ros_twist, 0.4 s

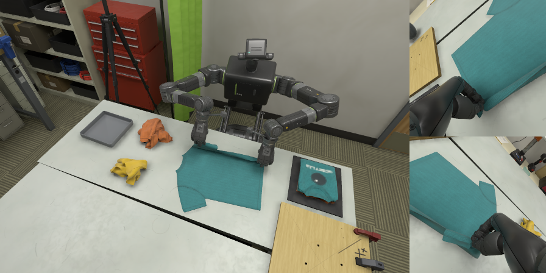R 569 -162 103, -28 0 -96, 96 0 -28, 0, tips 15 41 125, 22 51 126, 5 51 125, -12 47 122, -28 49 109. L 564 144 44, -37 0 -93, -93 0 37, 0, tips 15 -42 125, 22 -51 126, 5 -51 126, -12 -47 122, -27 -49 109. Base. Camera 1369 29 1026, -67 -15 -73, -25 97 2

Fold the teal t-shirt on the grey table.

right_twist: {linear: {x: 0.077, y: -0.002, z: -0.020}, angular: {x: 0.00, y: 0.14, z: 0.00}}
right_gripper: {position: 0.000}
right_thumb: {thumb_x: 0.000, thumb_y: 0.000, thumb_z: 0.000}
right_index: {index_x: 0.000, index_y: 0.000, index_z: 0.000}
right_middle: {middle_x: 0.000, middle_y: 0.000, middle_z: 0.000}
right_ring: {ring_x: 0.000, ring_y: 0.000, ring_z: 0.000}
right_little: {little_x: 0.000, little_y: 0.000, little_z: 0.000}
left_twist: {linear: {x: 0.023, y: 0.002, z: 0.001}, angular: {x: 0.01, y: 0.33, z: 0.00}}
left_gripper: {position: 0.000}
left_thumb: {thumb_x: 0.000, thumb_y: 0.000, thumb_z: 0.000}
left_index: {index_x: 0.000, index_y: 0.000, index_z: 0.000}
left_middle: {middle_x: 0.000, middle_y: 0.000, middle_z: 0.000}
left_ring: {ring_x: 0.000, ring_y: 0.000, ring_z: 0.000}
left_little: {little_x: 0.000, little_y: 0.000, little_z: 0.000}
cmd_vel: {linear: {x: 0.000, y: 0.000}, angular: {z: 0.000}}
